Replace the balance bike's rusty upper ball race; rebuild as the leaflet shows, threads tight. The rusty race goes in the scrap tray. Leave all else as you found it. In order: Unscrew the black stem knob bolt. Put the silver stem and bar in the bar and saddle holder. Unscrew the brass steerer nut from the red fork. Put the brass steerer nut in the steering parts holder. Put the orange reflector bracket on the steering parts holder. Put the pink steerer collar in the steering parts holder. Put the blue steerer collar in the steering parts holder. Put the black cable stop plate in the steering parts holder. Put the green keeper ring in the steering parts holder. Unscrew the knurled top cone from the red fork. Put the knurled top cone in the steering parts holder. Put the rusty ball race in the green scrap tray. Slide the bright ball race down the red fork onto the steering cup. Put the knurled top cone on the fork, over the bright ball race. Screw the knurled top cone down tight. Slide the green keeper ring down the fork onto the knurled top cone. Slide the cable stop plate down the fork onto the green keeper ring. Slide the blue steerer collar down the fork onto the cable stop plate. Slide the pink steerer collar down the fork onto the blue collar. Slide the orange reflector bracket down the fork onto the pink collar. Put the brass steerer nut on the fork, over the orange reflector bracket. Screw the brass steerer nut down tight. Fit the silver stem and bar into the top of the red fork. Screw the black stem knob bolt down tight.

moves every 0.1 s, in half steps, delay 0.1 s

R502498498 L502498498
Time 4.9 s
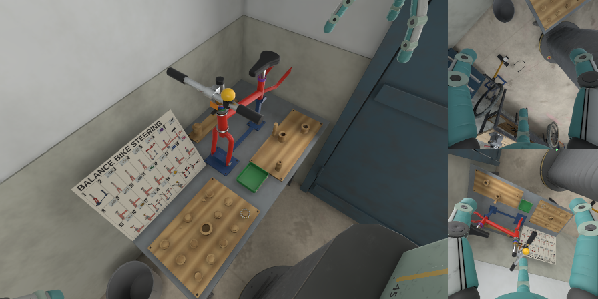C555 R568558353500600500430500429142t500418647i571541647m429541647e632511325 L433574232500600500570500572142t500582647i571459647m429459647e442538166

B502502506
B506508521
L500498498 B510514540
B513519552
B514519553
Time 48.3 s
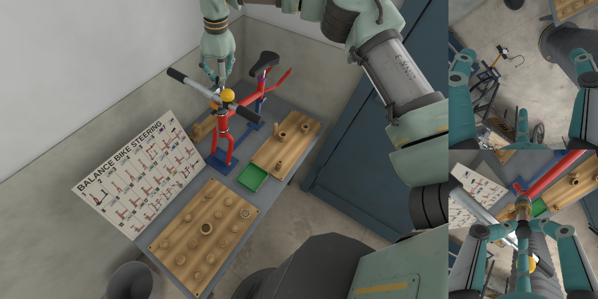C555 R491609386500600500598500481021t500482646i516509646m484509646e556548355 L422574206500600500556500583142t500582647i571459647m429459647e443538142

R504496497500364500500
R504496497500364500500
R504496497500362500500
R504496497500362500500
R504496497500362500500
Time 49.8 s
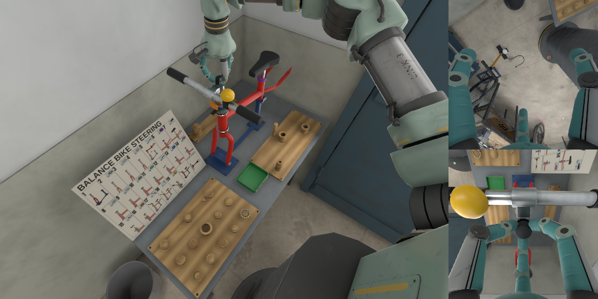C555 R491609386500600500463500593021t500482646i516509646m484509646e555547355 L422574206500600500556500583142t500582647i571459647m429459647e443538142

R504496497500518500500t500499500i501500500m499500500
R504498497500528500500t500498500i501501500m498501500
R504498497500554500500t500497499i502502499m497501499
R504498497500578500500
R502498498500604500500m499500500
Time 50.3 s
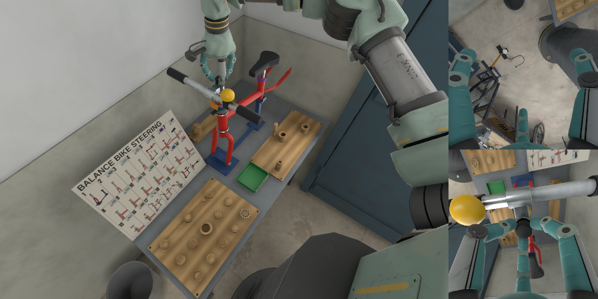C555 R492609386500600500485500599026t500479646i519510646m482510646e556547355 L423574206500600500556500583142t500582647i571459647m429459647e443538142

R502498498500620500500
R502498500500632500500m499500500e488502498
R504498499500636500500t500499501i500500501m499501500
R504498497500636500500
R504498497500634500500
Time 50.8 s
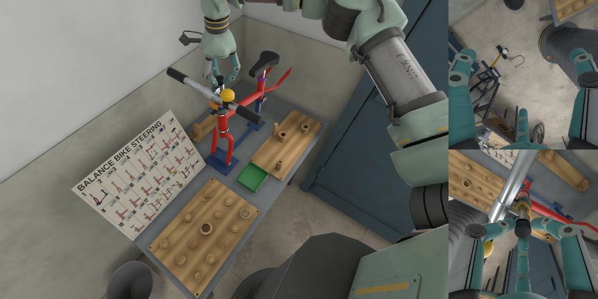C555 R492609386500600500562500579028t500478646i520511646m481511646e555547355 L422574206500600500556500583142t500582647i571459647m429459647e443538142

R502498498500634500500
R502498498500636500500
R502498498500636500500
R504496497500636500500
R504496497500636500500
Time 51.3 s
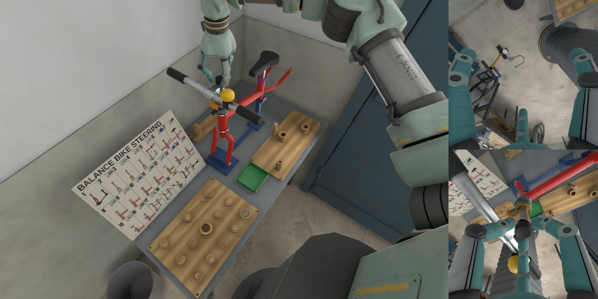C555 R491609386500600500598500480030t500477647i520511647m480512646e556548355 L423574206500600500556500583142t500582647i571459647m429459647e443538142

R504496497500636500500
R502498498500636500500
R502498498500634500500
R502498498500636500500
R504498497500636500500
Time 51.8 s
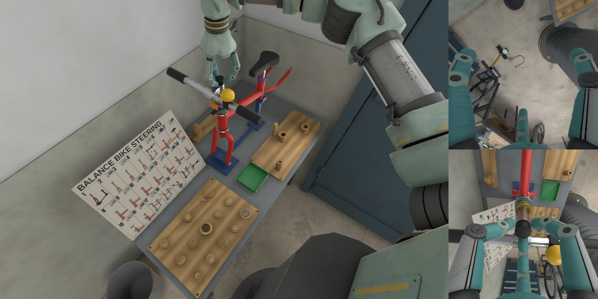C555 R492609386500600500535500406030t500477647i520511647m480512646e556549356 L423574206500600500556500583142t500582647i571459647m429459647e443538142

R504498497500636500500
R504498497500634500500
R502496498500634500500e488502498
R502496498500636500500
R502498498500636500500
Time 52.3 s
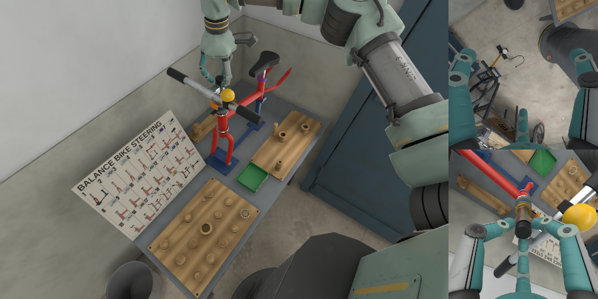C555 R492609386500600500439500421030t500477647i520511647m480512646e556551356 L423574206500600500556500583142t500582647i571459647m429459647e443538142

R502498498500636500500
R504498499500636500500
R504498499500636500500
R504498499500636500500
R504498497500628502500t500505500i496498500m503498500
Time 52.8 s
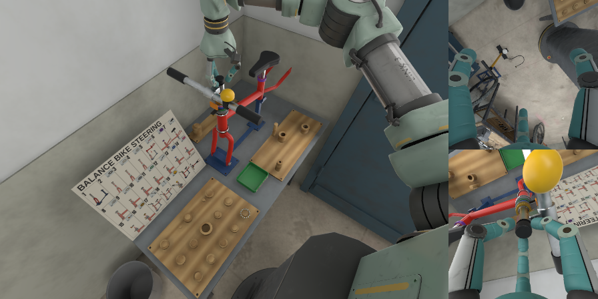C555 R492609386501600500400501510030t500477647i520511647m480512646e556552356 L422574206500600500556500583142t500582647i571459647m429459647e443538142

R504496497500596502500m504498500
R504498497500556500500t500505500i495498500
R502498498500518500500t500501500i500500499m504498501
R502498498500494500500t500504498i494497497m504497498
R502498500500462500500t500510495i486493493m511493494
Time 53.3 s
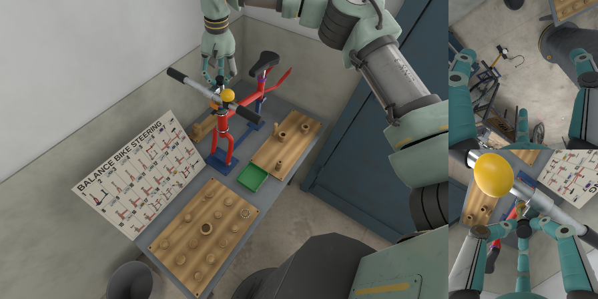C555 R492609386500600500419500559024t500481647i518510647m483510647e556553357 L423574206500600500556500583142t500582647i571459647m429459647e443538142

R502498498500434500500t500513494i483491492m514491491
R502496500500404500500i485491492m514492492
R504496499500386500500t500511495
R504496499500374500500i486492493m514494493
R504496497500370500500
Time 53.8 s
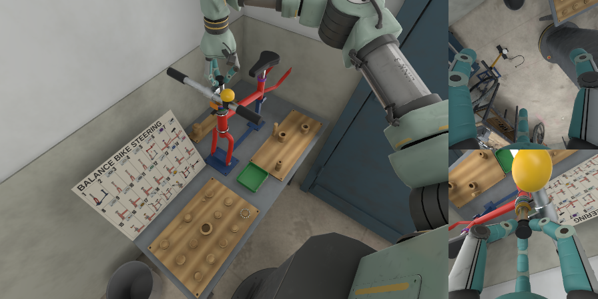C555 R492609386500600500400500504021t500482646i516509646m483509646e556552357 L422574206500600500556500583142t500582647i571459647m429459647e443538142

R502496498500370502500
R502496498500370502500
R502496498500370500500
R502496498500368500500
R502496498500368500500
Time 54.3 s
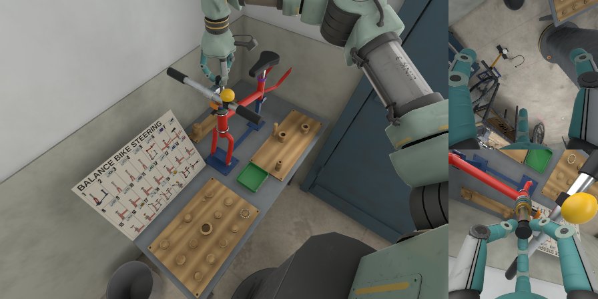C555 R492609386500600500441500420021t500482646i516510646m483509646e556551356 L423574206500600500556500583142t500582647i571459647m429459647e443538142

R504496497500368500500i487491493m515494492
R504496497502370500500
R503496496500370500500
R503496496500370500500
R504496497500370500500
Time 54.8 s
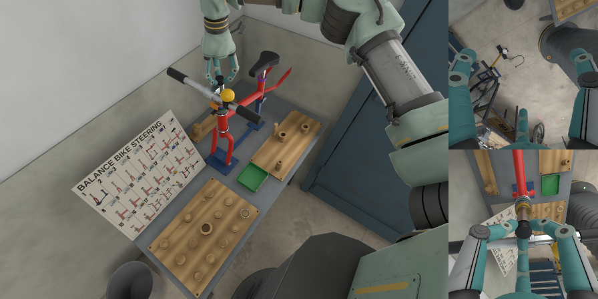C555 R491609387500600500534500406021t500482646i516509646m483509646e556549356 L422574206500600500556500583142t500582647i571459647m429459647e443538142

R504496497500370502500t500513494i485490492m517493491
R504496497500370502500t500514493i483489490m519492489
R504496497500368500500t500516492i481488489m521491488
R504496497500368500500
R504496497500370500500
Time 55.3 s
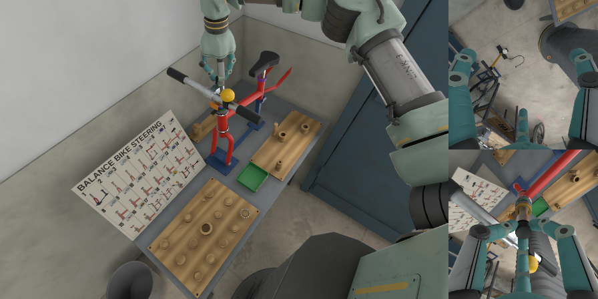C555 R491609386500600500597500475021t500482646i516509646m484509646e556548356 L422574206500600500556500583142t500582647i571459647m429459647e443538142

R504496497500370500500
R504496497500370500500
R504494499500370500500
R504494499500370500500
R504494499500374500500
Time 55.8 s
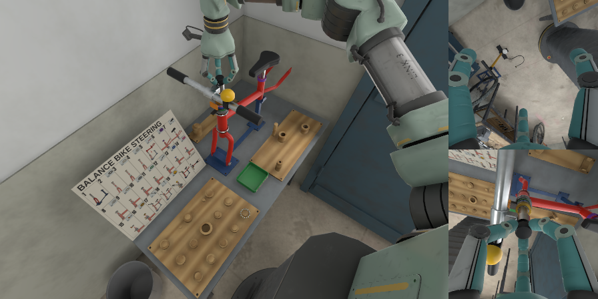C555 R491609386500600500575500566021t500483646i516509646m484510646e555547355 L422574206500600500556500583142t500582647i571459647m429459647e443538142

R504496497500402500500
R504496497500434500500
R504496499500468500500
R504496499500486500500t500510495i487492493m514493492
hold
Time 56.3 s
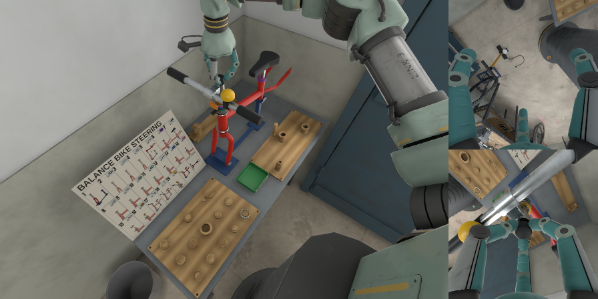C555 R491608386500600500527500596021t500483646i516509646m484510646e555547355 L422574206500600500556500583142t500582647i571459647m429459647e443538142

hold
Ri486492493m514493493
Rt500508497i489494495m510495495
Rt500503499i496498499m504498499
Rt500499500i501500500m499500500
Rt500498500i502501500m498501500
Rt500497499i503502499m497502499
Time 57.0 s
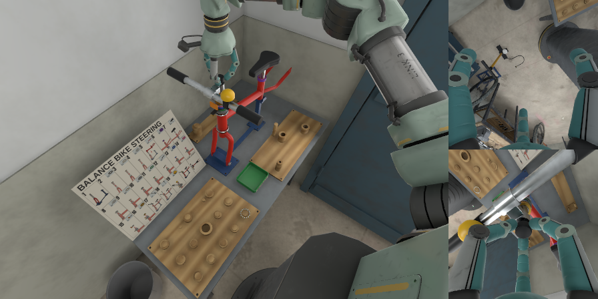C555 R492608386500600500526500597024t500480647i518509647m483510646e555547355 L422574206500600500556500583142t500582647i571459647m429459647e443538142

hold
Rt500498500
Rm499501500
Ri501501501m499501501
R502492498500506500500t500499500i501501501
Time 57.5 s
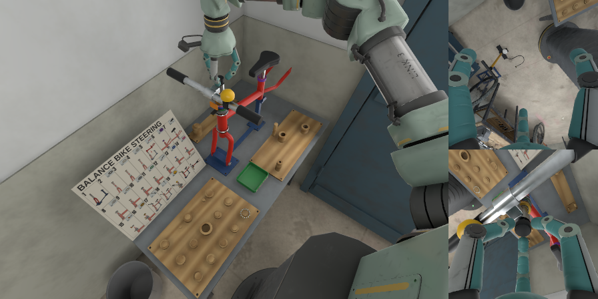C555 R492608386500600500526500597030t500477646i521511646m480512645e555547355 L423574206500600500556500583142t500582647i571459647m429459647e443538142

R502486498500514500500t500495500i504503501m495502501
R502476498500526500500t500488500i509506500m490505500
R503470496500534500500m491505500
R503470496500534500500t500493500
R502476498500530500500
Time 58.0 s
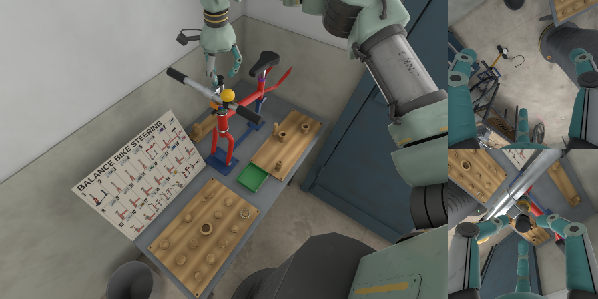C555 R492605386500600500541500591050t500466647i528516647m472516646e555545354 L422574206500600500556500583142t500582647i571459647m429459647e443538142

R502486498500538500500i501501500
R502492498500554500500
R504496497500582500500
R504498497500604500500
R504498497500620500500
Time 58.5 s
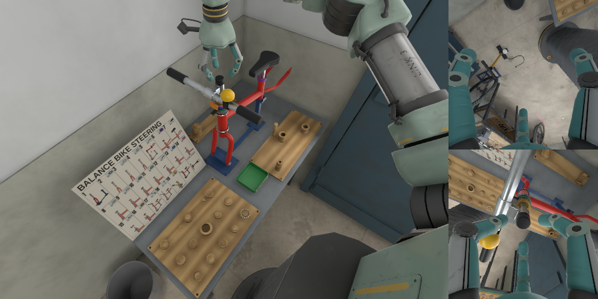C555 R491602386500600500574500567053t500465647i530517647m470517646e555544354 L422574206500600500556500583142t500582647i571459647m429459647e443538142

R504498497500624500500e492502497
R504498497502626500500
R502498498502626500500
R502498498500628500500
R502498500500628500500
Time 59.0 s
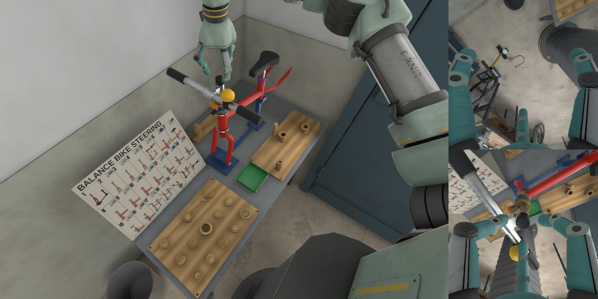C555 R491603386500600500598500481053t500465647i530517647m470517646e555544354 L423574206500600500556500583142t500582647i571459647m429459647e443538142

R504498499500628500500
R504498497500622500500
R504498497500598500500
R504498497500568500500
R504498497500540500500
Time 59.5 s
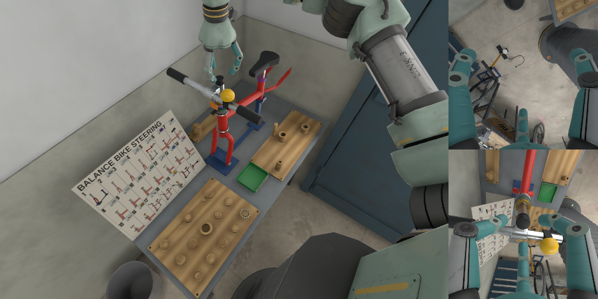C555 R492603386500600500549500413053t500465647i530517647m470517646e555545354 L423574206500600500556500583142t500582647i571459647m429459647e443538142

R502496498500522500500
R502496498500512500500
hold
hold
hold
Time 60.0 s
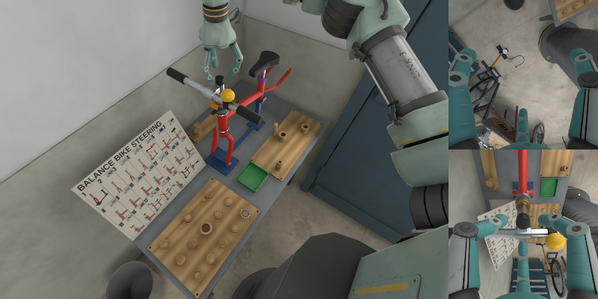C555 R491603386500600500536500407053t500465647i530517647m470517646e555545354 L422574206500600500556500583142t500582647i571459647m429459647e443538142

R494500489
R487504478
R477512463
R472518457
R475526463
R485534476
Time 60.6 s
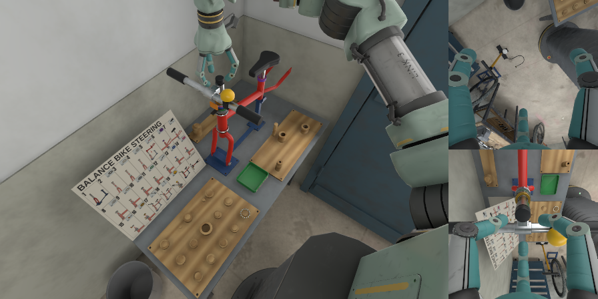C555 R488604382500600500536500407053t500465647i530517647m470517646e553546354 L423574206500600500556500583142t500582647i571459647m429459647e443538142

R492540489500502502500
R499540496
R504538497
R504532499
R504520497
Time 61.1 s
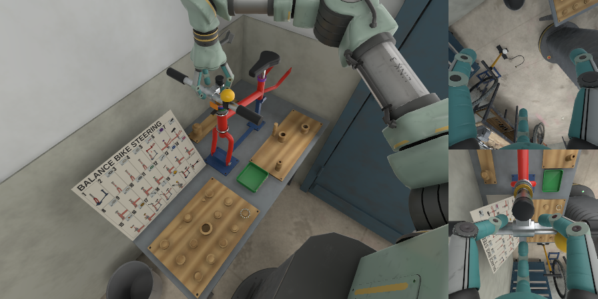C555 R485613379500600500535500406053t500465647i530517647m470517646e553550355 L422574206500600500556500583142t500582647i571459647m429459647e443538142

R502508498
hold
Rt500504500i496498500m503498500
Rt500505500m504498500
Rt500505500i496498500m504498500
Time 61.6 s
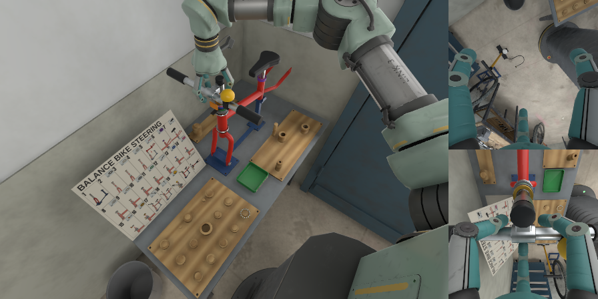C555 R485616379500600500535500406050t500467647i529516647m471517646e553552356 L422574206500600500556500583142t500582647i571459647m429459647e443538142

Rt500505500i496497500m504498500
Rt500505500i496497500m504498500
Rt500505500i496497500m504498500
Rt500505500i495498500m504498500
Rt500500499i499500500m501499500
Rt500514494i482490491m517490492
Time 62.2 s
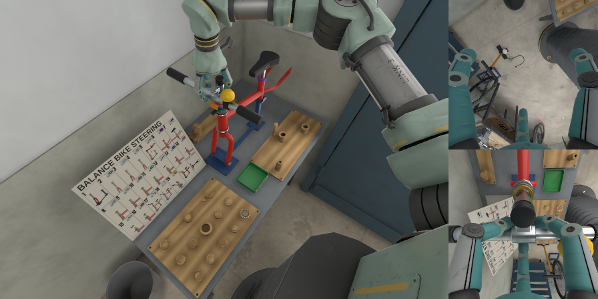C555 R485616379500600500535500406037t500474647i523513647m476514647e553552356 L422574206500600500556500583142t500582647i571459647m429459647e443538142

Rt500527486i467481478m532481479
Rt500537478i458476464m542476465
Rt500535478i459477466
Rt500533479i460482468m541475465
Rt500530481i461484470m541473465
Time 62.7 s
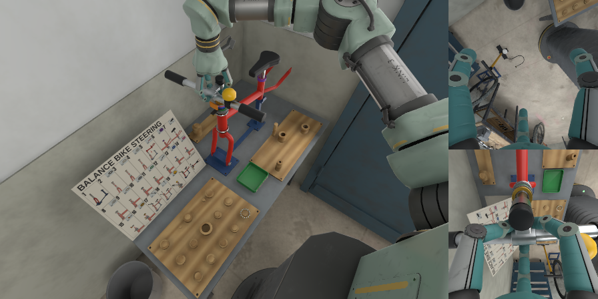C555 R486616379500600499535500406029t500480645i520507644m479515645e553552356 L423574206500600500556500583142t500582647i571459647m429459647e443538142

Rm540472465
Ri460485470
hold
R497480496i460486470m539473466
R499466496
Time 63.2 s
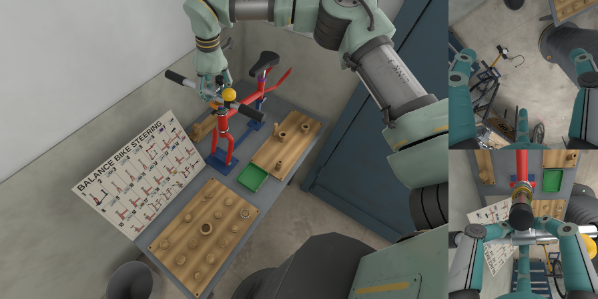C555 R486616379500600499535499406029t500480645i520507644m478514645e553552356 L423574206500600500556500583142t500582647i571459647m429459647e443538142

R497446496
R499434496
R499428496i460487470m540473466
R503426496
R507438495502494500500
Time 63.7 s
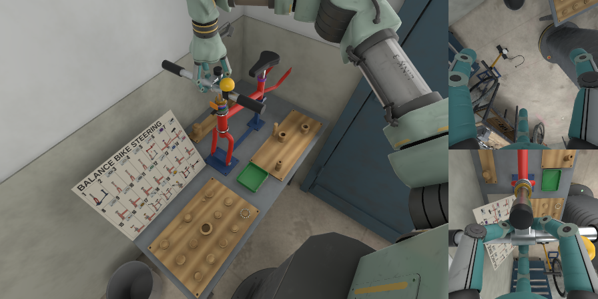C555 R485606379500600500535500406029t500480645i519508644m477514646e552547354 L422574206500600500556500583142t500582647i571459647m429459647e443538142

R515454490500484500500
R524478485500472500500i460488471
R531494478500462500500
R537506475500456500500
R537510475500454500500
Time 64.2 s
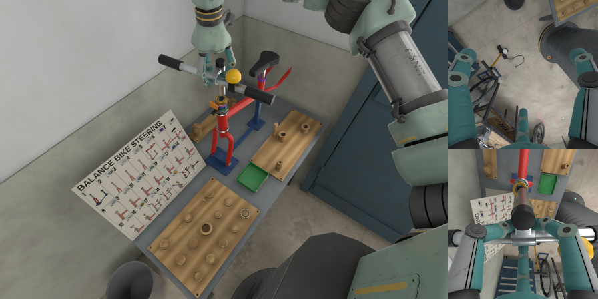C555 R489600376500600500551500414029t500480644i518509644m476514646e556543353 L422574206500600500556500583142t500582647i571459647m429459647e443538142

R537514475500454500500
R537512475500454500500
R537512473500454500500t500528482i462487472m542473464
R537512475500454500500
R537512475500456500500
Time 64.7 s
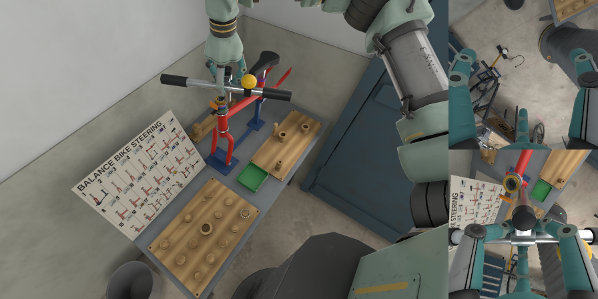C555 R496603371500600500577500436029t500480644i517510644m475513646e565544356 L423574206500600500556500583142t500582647i571459647m429459647e443538142

R537512475500456500500
R537514475500454500500
R537514475500454500500t499528483i463488473m543475464
R537516475500454500500
R537518477500454500500e529506502
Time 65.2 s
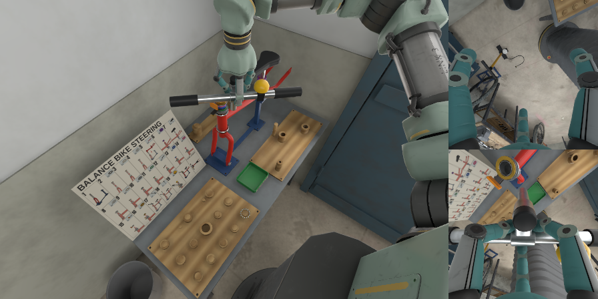C555 R504608366500600500594501466029t500480644i516510644m474513646e574546357 L423574206500600500556500583142t500582647i571459647m429459647e443538142

R539524479500454498500e529508502
R542528482500454498500e529514504
R542534484500456500500t499527484i464488474m544475464e533520506
R545540488500456500500e535522505
R550554495500456500500e537528505
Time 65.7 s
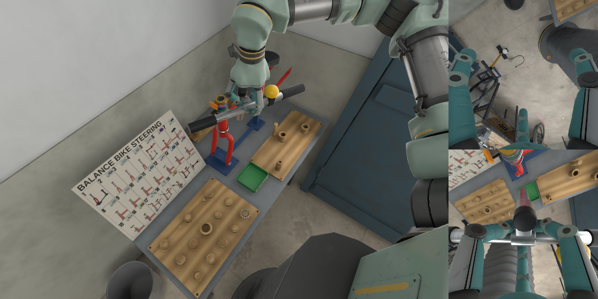C555 R512615362500600500600500500029t500480644i516510644m474513646e582549358 L423574206500600500556500583142t500582647i571459647m429459647e443538142

R555568503500456500500e541540507
R558586514500462500500t499527484i464488475m544476463e543560508
R560598526500468500500t499526484
R559606534500472500500t499526484m545476463
R557608537500474500500t499526485
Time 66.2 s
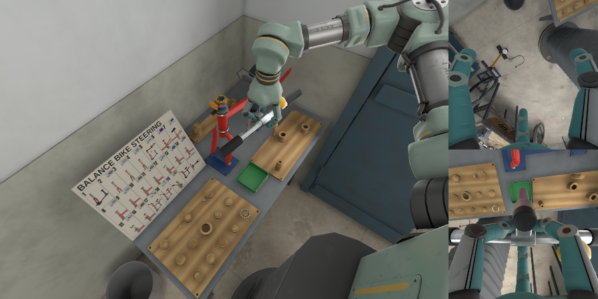C555 R524633365500600500596500529029t500480644i516510644m475513646e592559360 L423574206500600500556500583142t500582647i571459647m429459647e443538142

R557608537500476500500t499526485i464488475e532558500
R557608537500476500500t498526485
R558606539500478498500t498526485m544475462
R558598543500478498500t498525485
R554580543499484496500t498525485
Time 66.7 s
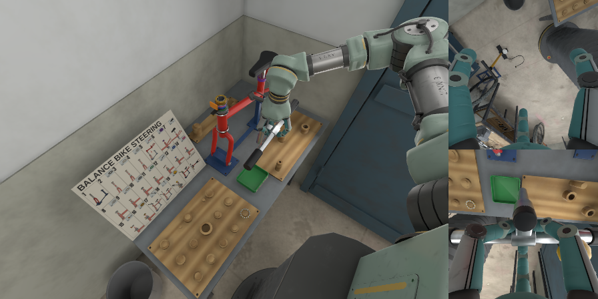C555 R536658374501600499589500546029t500481644i517510644m475513646e600571360 L423574206500600500556500583142t500582647i571459647m429459647e443539142

R548562542499486496500t498525485i464489475
R540542539499492494500t498525486m545476462
R533532536497494494500t498525486i465489476
R529524534497496494500t498525486
R529520534497496492500t498525486
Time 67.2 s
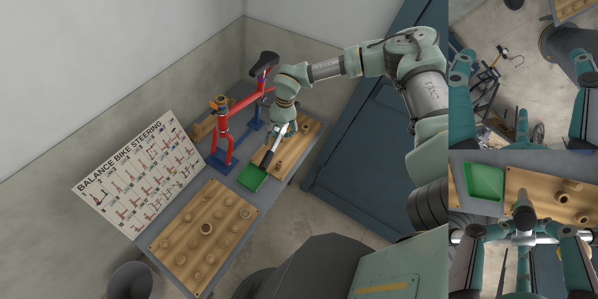C555 R545671383504600497585498553029t500481644i517510644m475514646e600576360 L423574206500600500556500583142t500582647i571459647m429459647e443538142

R529516536497498492500t498524486
R531514538497498492500t498524486
R530512540497500492500t498524486
R530510540497500490500t498524486m545476461
R530508540499500490500t498524486i465490477
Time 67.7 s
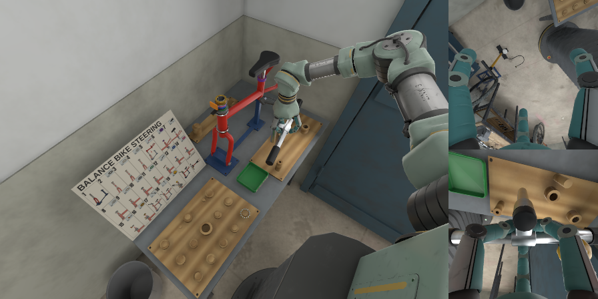C555 R552676392510599494584495555029t500481644i517510644m475514646e596578360 L423574206500600500556500583142t500582647i571459647m429459647e443539142

R530508540497500490500t498524486
R530508540497500490500t498524487
R530510540497500490500t498524487
R530510542497500490500t498524487i464491477
R530510540497500490500t498524487
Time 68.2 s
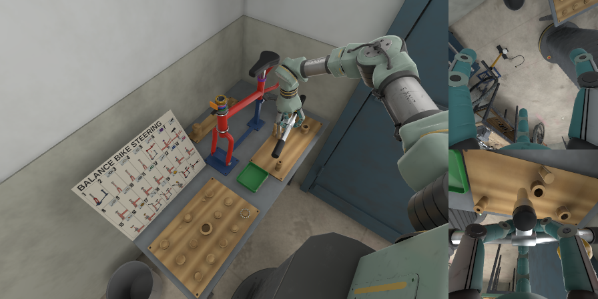C555 R558678400516598491583491555029t500481644i517510645m476514646e589582361 L423574206500600500556500583142t500582647i571459647m429459647e443539142

R525506537497500492500t498523487
R522504527499500492500t498523487
R514500516t498523487
Rt498523487
Rt498523487
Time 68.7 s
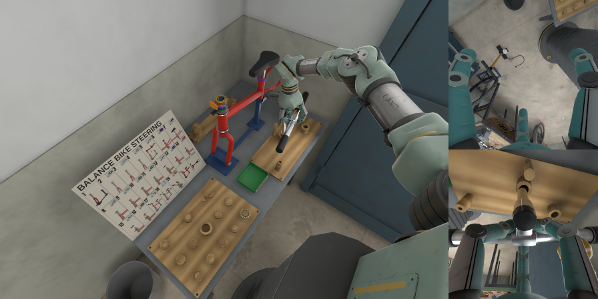C555 R563681408522597489583487555029t500481644i517511645m476514646e580588361 L423574206500600500556500583142t500582647i571459647m429459647e443539142

Rt498523487i464492476
Rt498523487
Rt498523487m545475460
Rt498523487
R497492496t498523487
Rt498523487
R497490494t498523487
Rt498523487
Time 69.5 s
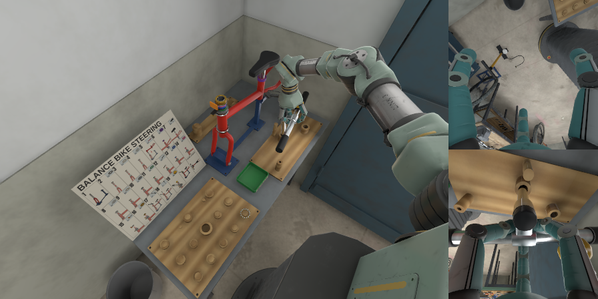C555 R563681409522597489582487555029t500481644i517511645m476514646e580588361 L423574206500600500556500583142t500582647i571459647m429459647e443539142

Rt498523487
R502494498500500500500t498523487
Rt498523487
R501496496500498500500t498523488
R503498494504494501500t498523488
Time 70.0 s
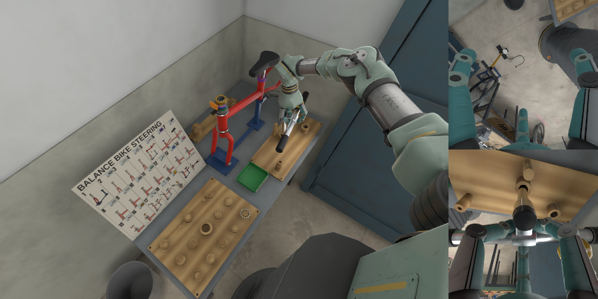C555 R563681409522597489582487555029t500481644i517511645m476514646e580588361 L423574206500600500556500583142t500582647i571459647m429459647e443539142

R505502493t498523488
R505504495506494501500t498523487e512510500
R503506496t498523487
R501506496502498500500t498523487
R501506496t498523487
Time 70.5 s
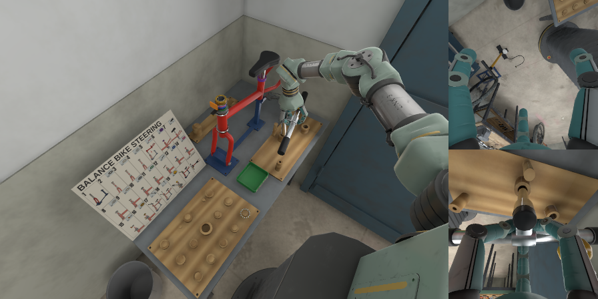C555 R564683408522597492580486558029t500481645i517511645m476514646e583588361 L423573206500600500556500583142t500582647i571459647m429459647e443538142

R499506496t498523487
R499492496t498522487
Rt498522487i464491477m545475459
Rt498522487
R502494498t498522487
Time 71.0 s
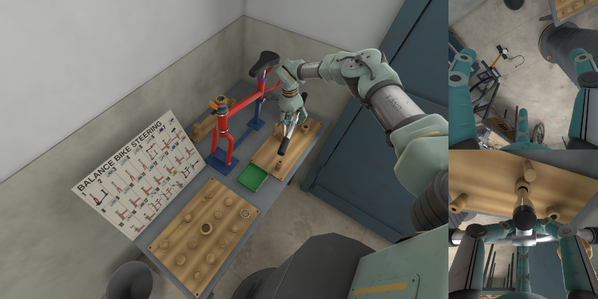C555 R564684408522597492580486558029t500481645i517511645m476514646e583589361 L423574206500600500556500583142t500582647i571459647m429459647e443538142

Rt498522487
Rt498522487
Rt498522487
R498494498t498522487
R494494499t498522487
R492494501t498522487
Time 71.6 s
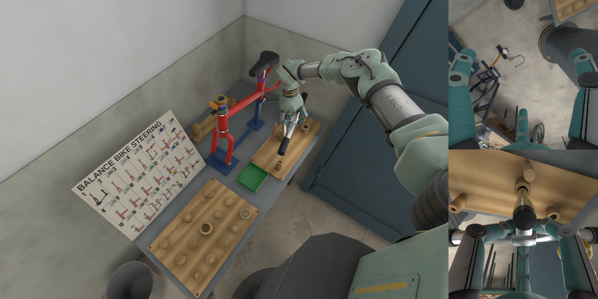C555 R564684408522597492580486558029t500481645i517511645m476514646e582589361 L423574206500600500556500583142t500582647i571459647m429459647e443538142

R494496499t498522488
R496496501t498522488
R498496498t498522488
R502498498503500504500t498522488
R505500493505500507500t498522487
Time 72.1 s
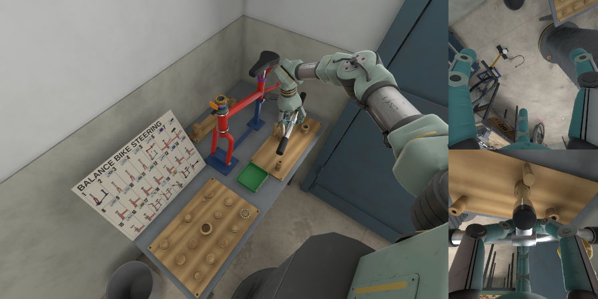C555 R563684409522597492580486558029t500481645i517511645m476514646e580590361 L423574206500600500556500583142t500582647i571459647m429459647e443538142

R509500493506500511500t498522487
R511500490506500511500t498522487
R511498490506500511500t498522487
R513500490506500511500t498522487
R513500490506500511500t498522487
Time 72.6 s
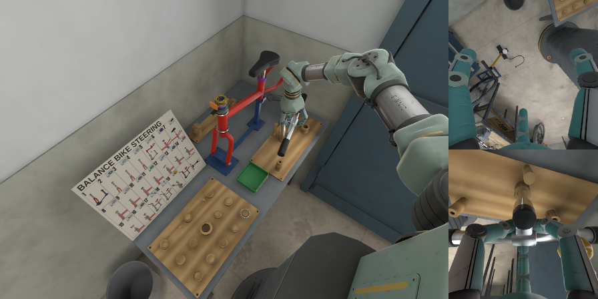C555 R564686408516599495581490558029t500481645i517510645m476514645e587589361 L423573206500600500556500583142t500582647i571459647m429459647e443538142

R511502490506500511500t498522487
R511502492505500509500t498522487
R511504492505500509500t498522487
R511504492505500507500t498522487
R509504491503500508500t498522487
